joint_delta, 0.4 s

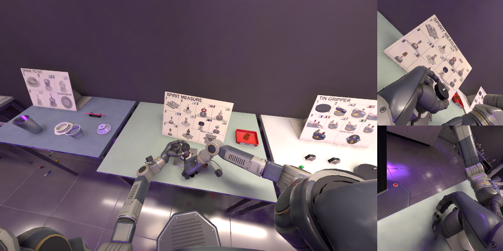R joints 56 43 -107 88 78 -60 -71, 346 -68 17, 0 0 -100, -20 98 0, 34, tips 15 21 124, 24 71 125, 7 69 125, -10 40 66, -21 39 59. L joints 27 2 -38 68 112 -47 -30, 464 -45 120, -1 -100 0, -100 1 -1, 28, tips 15 -17 124, 15 -74 125, 7 -45 62, -10 -43 56, -22 -42 50. Torso joints 723. Base. Head -9 50. Camera 109 -12 730, 64 -10 -76, -15 -99 0

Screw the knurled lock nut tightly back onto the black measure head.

R501499499498500501498489t500505500i500494500m500492500r500500500l500500499 L487515499450550493448485t501482497i502517497m500501501r500500500l500500500 B500500500 E500500
